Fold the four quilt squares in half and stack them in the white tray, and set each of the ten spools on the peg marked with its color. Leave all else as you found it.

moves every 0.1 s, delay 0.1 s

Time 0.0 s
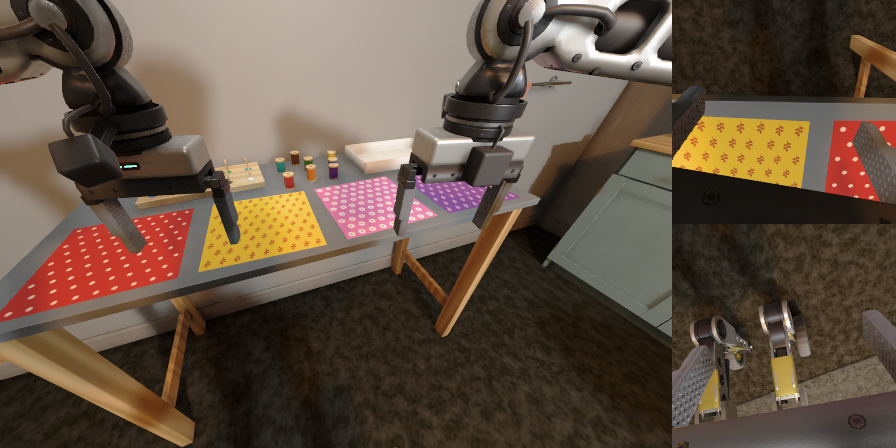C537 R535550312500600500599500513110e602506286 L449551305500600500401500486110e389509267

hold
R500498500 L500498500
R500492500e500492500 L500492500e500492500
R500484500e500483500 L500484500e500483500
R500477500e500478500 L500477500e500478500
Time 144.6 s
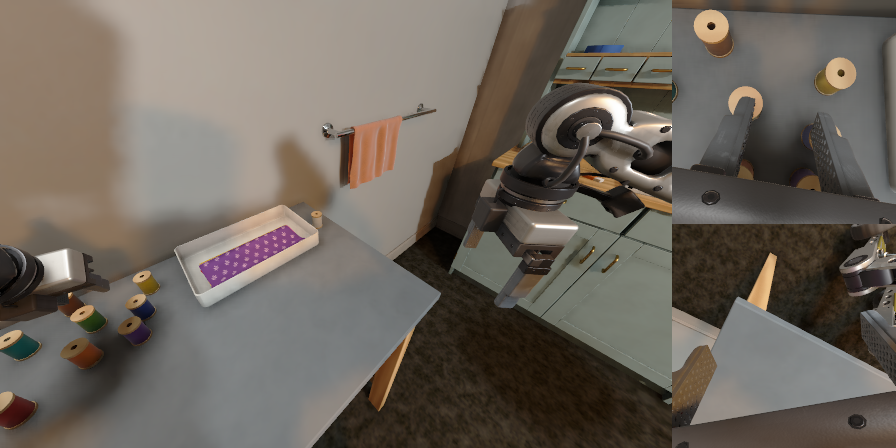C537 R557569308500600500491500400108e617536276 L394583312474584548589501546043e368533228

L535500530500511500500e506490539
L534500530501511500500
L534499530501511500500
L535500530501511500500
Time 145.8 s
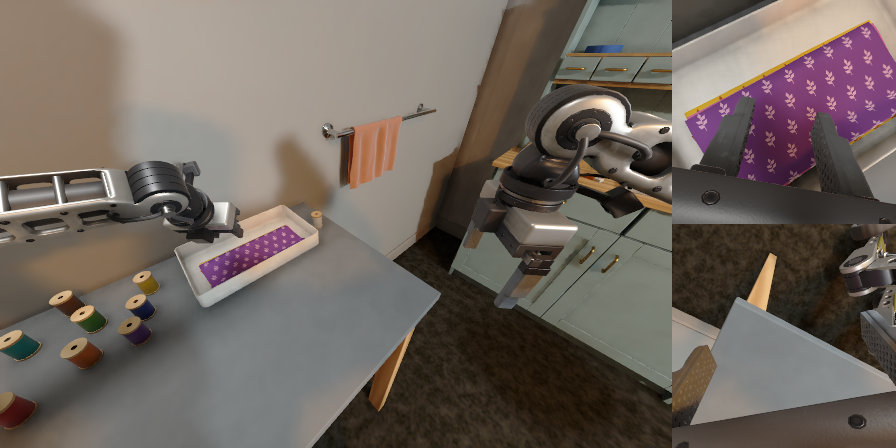C537 R556569308500600500491500400108e617536276 L441584352501582557600500497043e389528274

L535500529501511500500
L535499530501511500500
L535500530502511500500
L534502529502511499500
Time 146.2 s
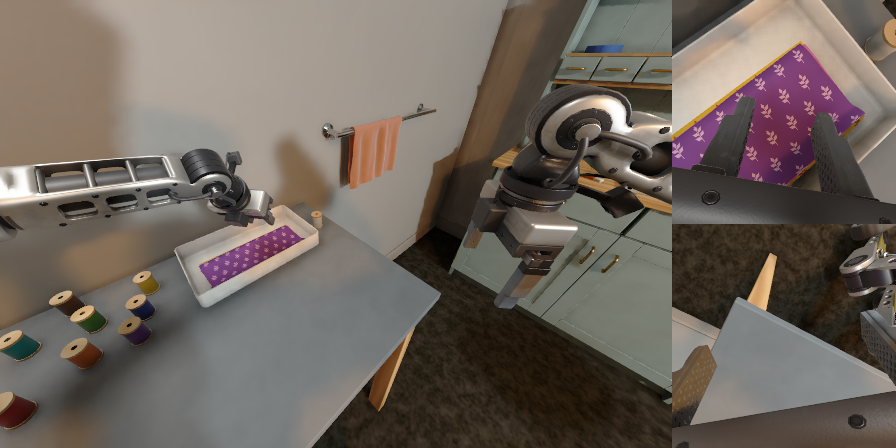C537 R557569308500600500491500400108e617536276 L458584367512582557598501478043e402530284

L534503529501511499500
L534504529501510500500
L535505529501510500500
L534506529501511500500
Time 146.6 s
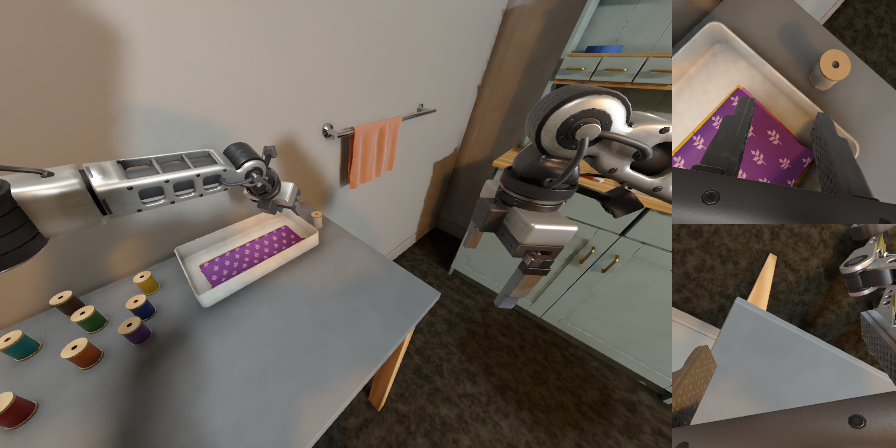C537 R557569308500600500491500400108e617536276 L472585378520581555594500465043e418535293

L533507528501511499500
L526511522501508499500
L517515514501505500500
L507514507
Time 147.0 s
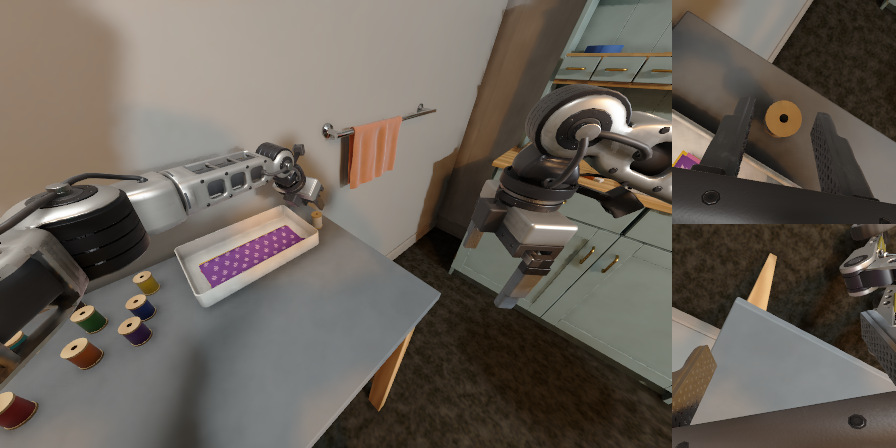C537 R556569308500600500491500400108e617536276 L484589389529581552588500452043e437541296

L502511503501501500500
L499506501
hold
hold
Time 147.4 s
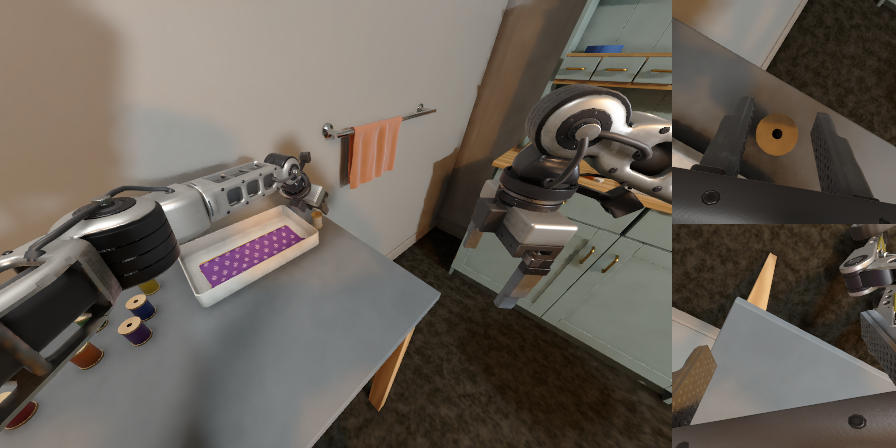C537 R556569308500600500491500400108e617536275 L486593390530580552587500451043e439543296

hold
L500501500
L500502500
L500504500
L500505501
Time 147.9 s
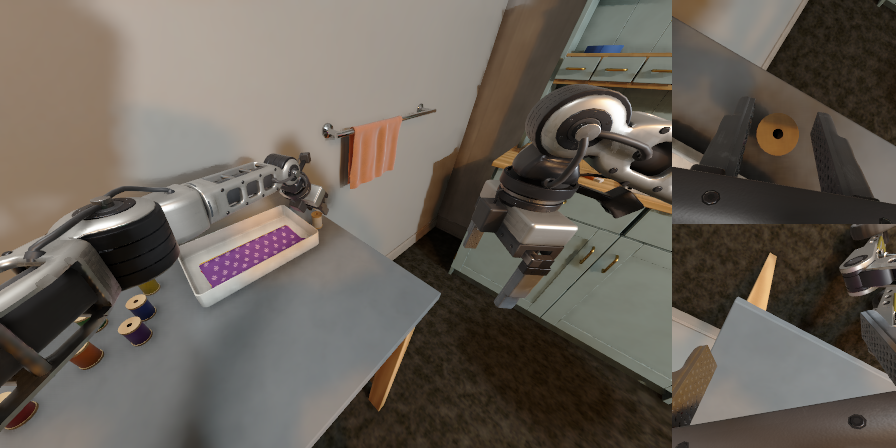C537 R557569308500600500491500400108e617536276 L486594390529580552587500451043e439543296

L500506500
L500506500
L500506500
L500505500500499500500
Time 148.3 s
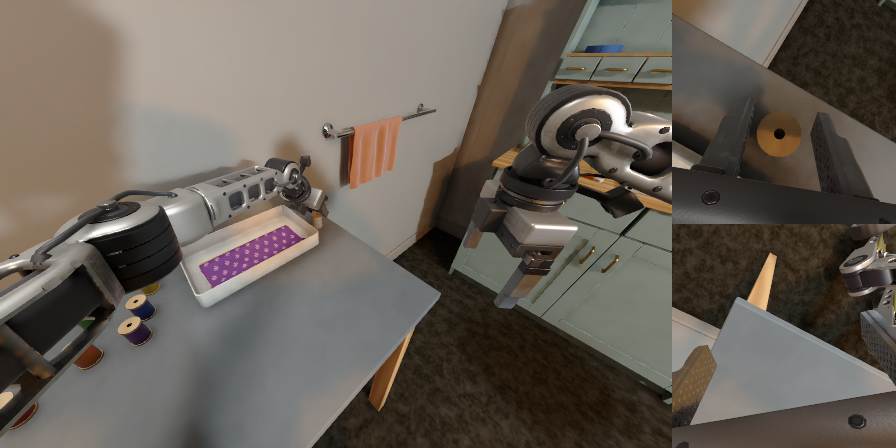C537 R557569308500600500491500400108e617536276 L485597390529580552587500451043e440544296

L500505500
L500506500
L500506501
L500505501
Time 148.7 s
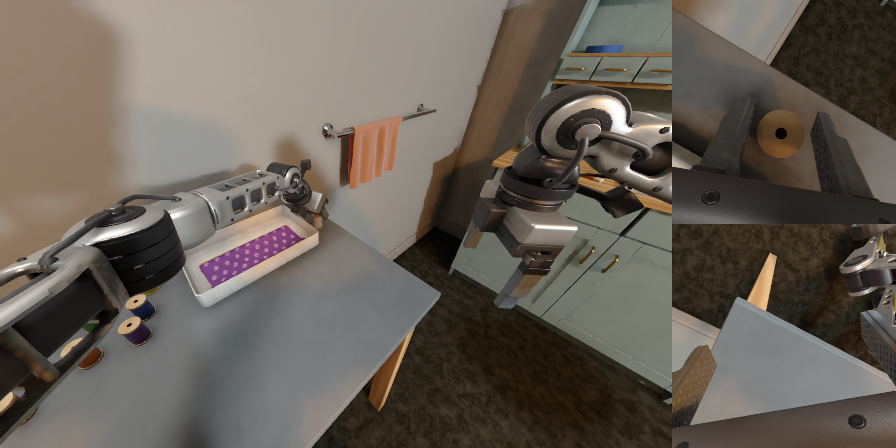C537 R557569308500600500491500400108e617536276 L486599390529580552587500451043e441546296

L500505500
L500506500
L500506500
L500504500
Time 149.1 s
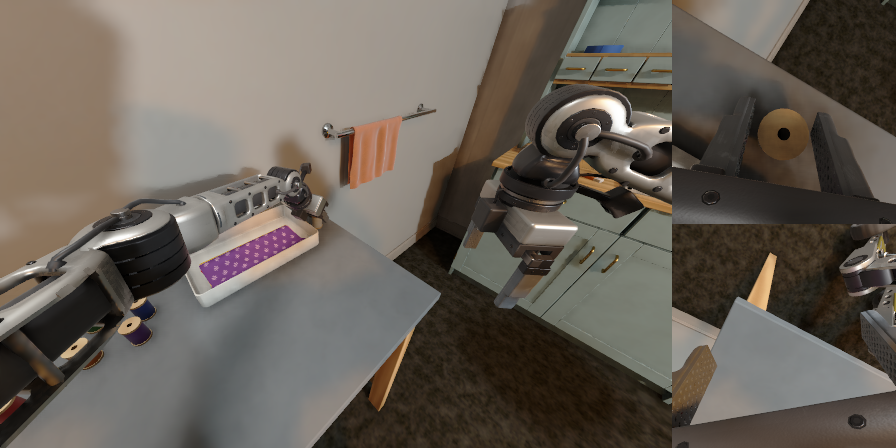C537 R557569308500600500491500400108e617536275 L486602390529580552587500451043e442547296

L500503500
hold
hold
L499500501500500500496
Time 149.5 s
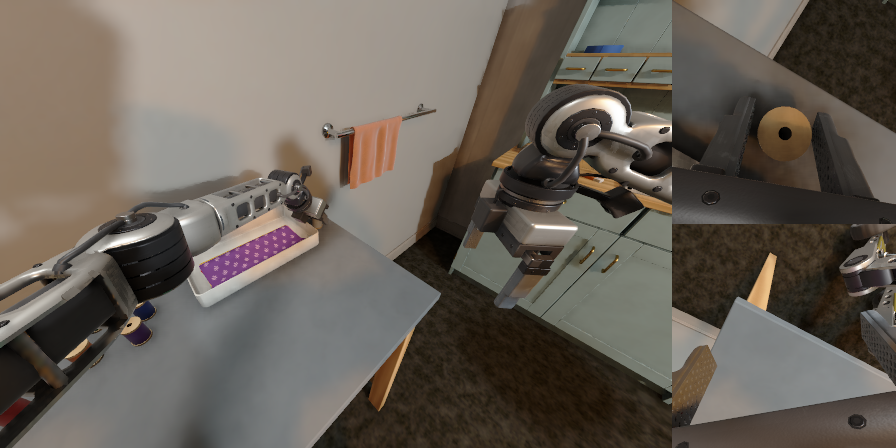C537 R556569308500600500491500400108e617536275 L486603390529580552587500451043e443547296

hold
L500500500500500500496
hold
L500500500500500500496
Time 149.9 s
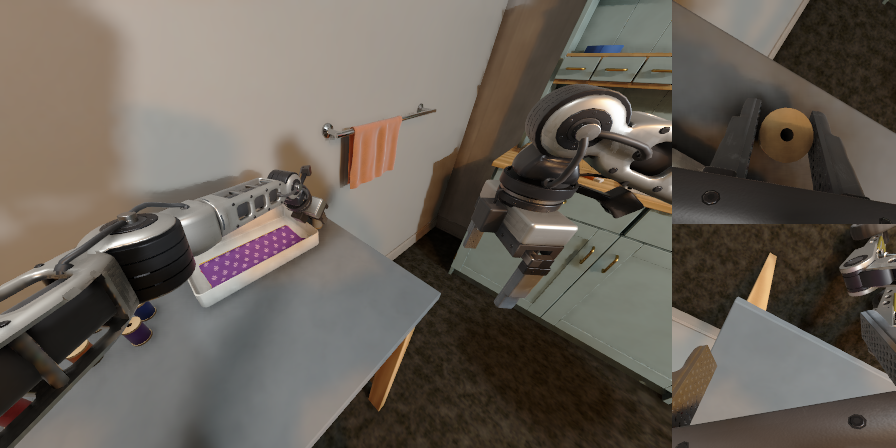C537 R556569308500600500491500400108e617536276 L485603391529580552587500451035e443547296

hold
L500500500500500500496
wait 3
L500495500
L500489500
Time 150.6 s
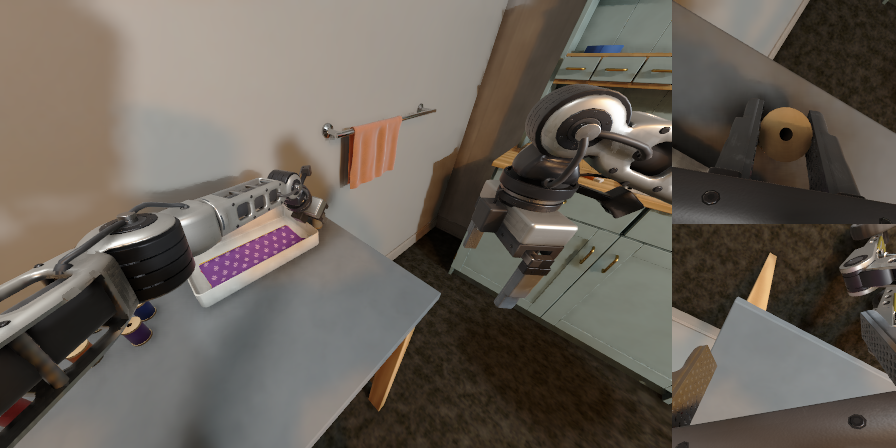C537 R557569308500600500491500400108e617536275 L485602391529580552587500451031e442547296

L500480500
L500472499
L498466498
L494466495500499500500
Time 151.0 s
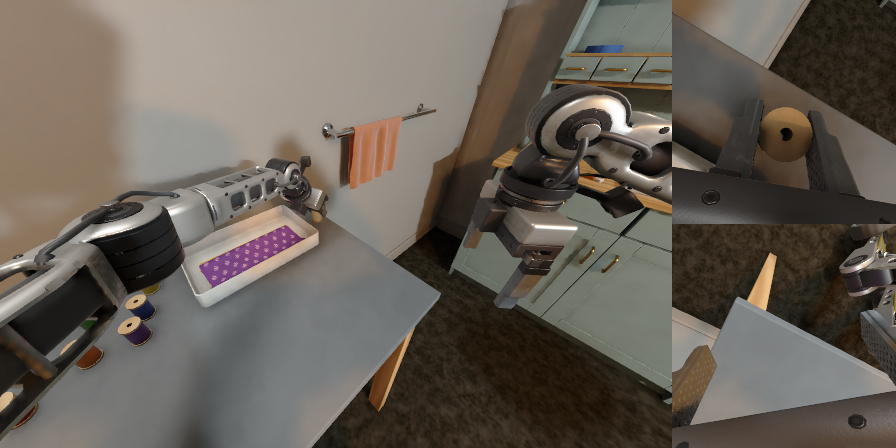C537 R556569308500600500491500400108e617536275 L485592390529580553587500451031e438541296

L485475488500496500500
L475486480500492500500
L469492475500490499500
L468494473499490499500e456485486
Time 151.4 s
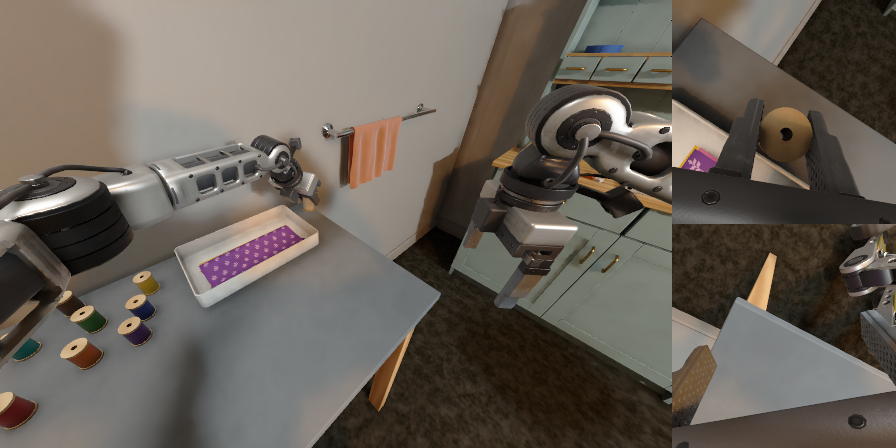C537 R557569308500600500491500400108e617536275 L477583384524580555591501459031e421534293

L468495472499491500500e461485484
L467495473500491500500
L467497473499490500500
L467498473499490500500
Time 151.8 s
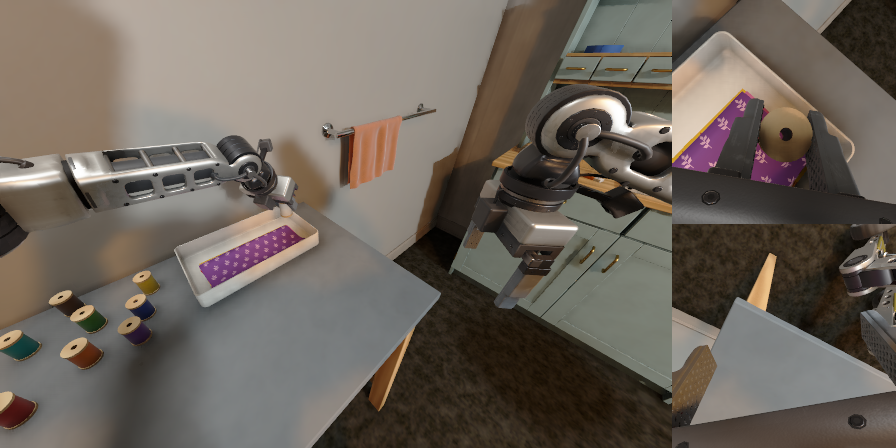C537 R557569308500600500491500400108e617536276 L463580372516579559596500473031e404528285

L467500473500490500500
L467501473500490500500
L467501473499490500500
L467501473499490500500
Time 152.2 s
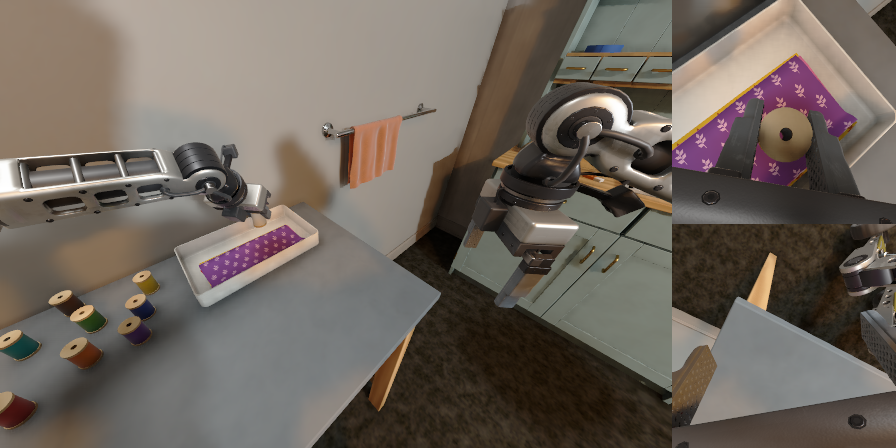C537 R557569308500600500491500400108e617536276 L449580360508579560599500488031e391527276

L467501473499490500500e477497475
L467501473500490500500e479496474
L467500472500490500500
L467500472499490501500
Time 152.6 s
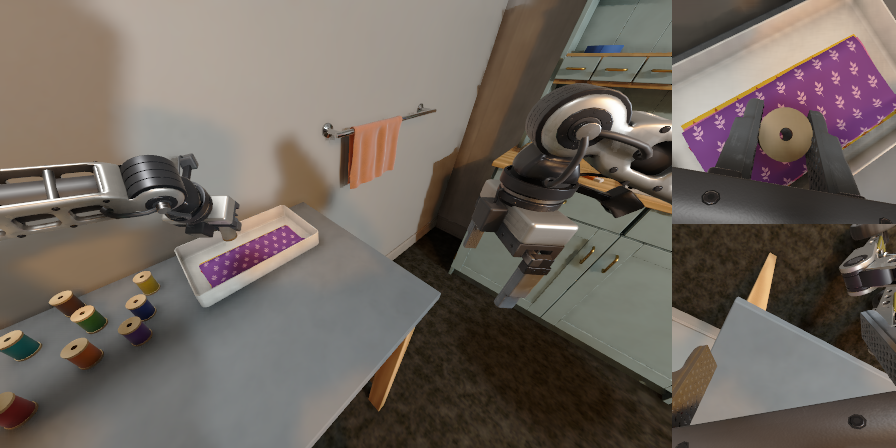C537 R557569308500600500491500400108e617536276 L434580348499579561600499503031e381527264

L467500473499490500500
L467501473500490500500
L467501472500490500500
L467500472499490500500
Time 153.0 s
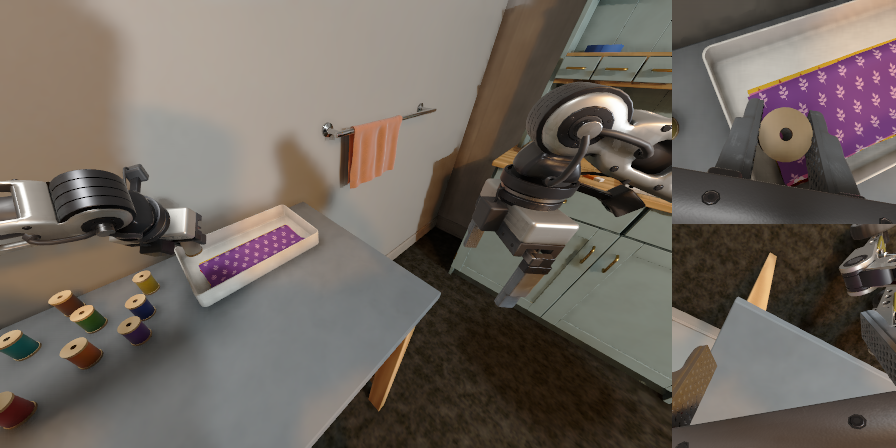C537 R557569308500600500491500400108e617536276 L419580335489580560598499518031e374529250

L467500473499490500500
L467501473500490500500
L467501472500490500500
L467500472500490501500
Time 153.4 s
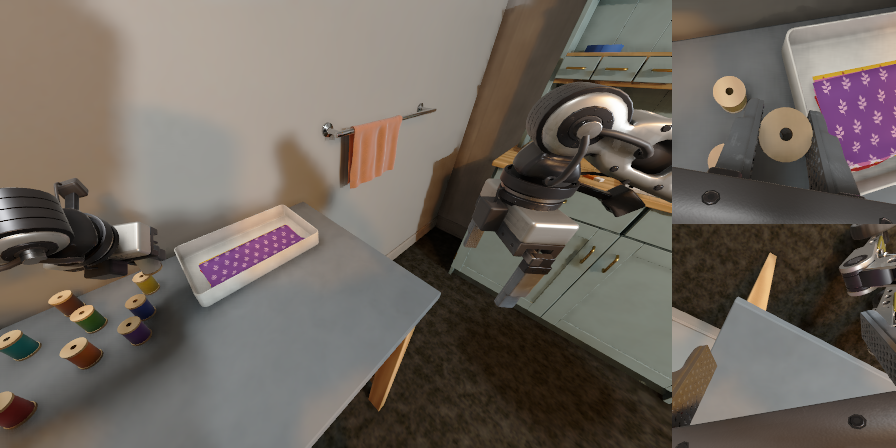C537 R557569308500600500491500400108e617536276 L403580321480580557594499535031e369532234

L467500472500490501500
L467500472499490500500
L467500472499490500500
L468501472500490500500
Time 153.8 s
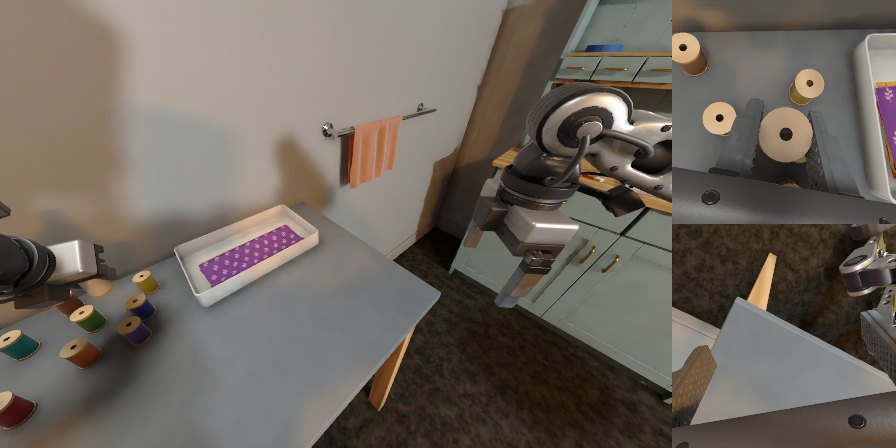C537 R557569308500600500491500400108e617536276 L390580311472580553588500547031e368535218

L467501472500490500500
L467500472500490500500
L467500472500490500500e509510468
L467500472500490500500e510511470
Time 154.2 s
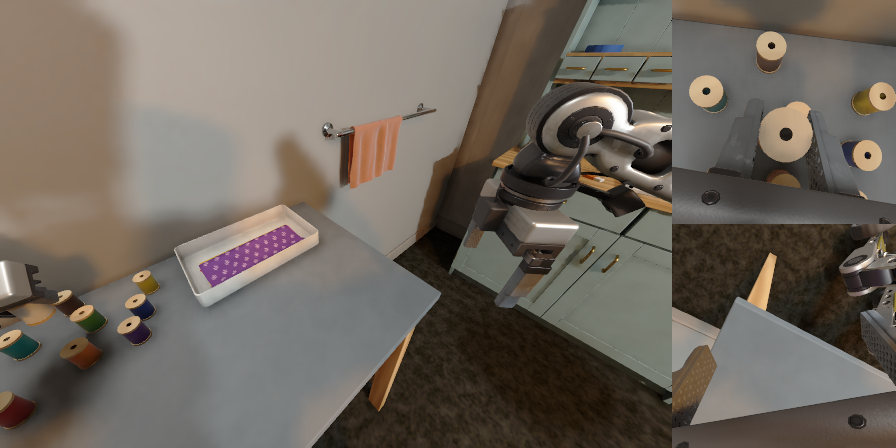C537 R557569308500600500491500400108e617536276 L375580298464580548580499560031e371538202

L467501472500490500500e511510471
L467502471499490500500
L467501471499490500500
L468501471500490500500
